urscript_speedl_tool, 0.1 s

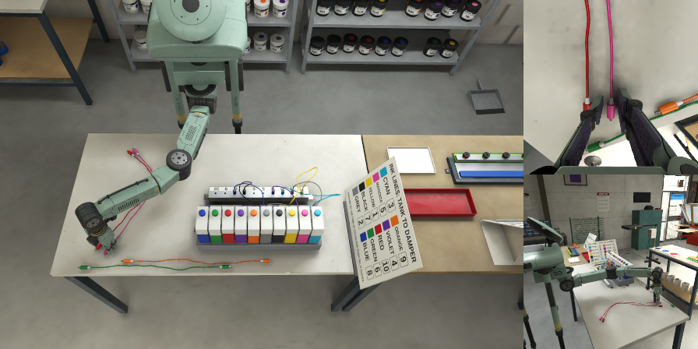R -554 1414 502, -4 100 -8, 89 0 -46, 23. Base. Camera 1434, 2 86 51, 100 -3 0

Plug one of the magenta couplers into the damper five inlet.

speedl(in_tool([0.000, 0.000, 0.000, 0.00, 0.00, 0.00]), a=5)
rq_move(254)
set_base([0.000, 0.000, 0.00])
